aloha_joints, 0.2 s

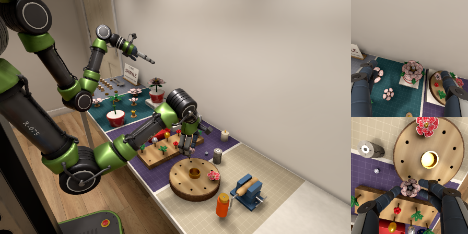R joints -7 11 107 20 -83 152, 560 -122 92, -1 0 -100, -78 -63 0, 36, tips 0 -27 146, 12 27 146, -12 26 147. L joints 41 10 135 50 -99 88, 519 453 302, 68 35 -64, 46 -89 0, 126, tips 0 75 145, 12 -74 147, -12 -74 147. Torso joints 607. Base. Camera 301 -690 597, 29 81 -50, 94 -34 -1
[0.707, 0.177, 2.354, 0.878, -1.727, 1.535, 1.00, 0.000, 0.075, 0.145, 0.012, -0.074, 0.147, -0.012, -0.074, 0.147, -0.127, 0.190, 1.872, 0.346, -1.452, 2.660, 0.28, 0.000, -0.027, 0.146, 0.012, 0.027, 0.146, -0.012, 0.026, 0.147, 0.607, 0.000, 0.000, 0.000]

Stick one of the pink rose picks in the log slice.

[0.707, 0.177, 2.354, 0.877, -1.726, 1.535, 1.00, 0.000, 0.075, 0.145, 0.012, -0.074, 0.147, -0.012, -0.074, 0.147, -0.128, 0.183, 1.861, 0.345, -1.431, 2.653, 0.17, 0.000, -0.023, 0.145, 0.012, 0.024, 0.146, -0.012, 0.023, 0.146, 0.607, 0.000, 0.000, 0.000]
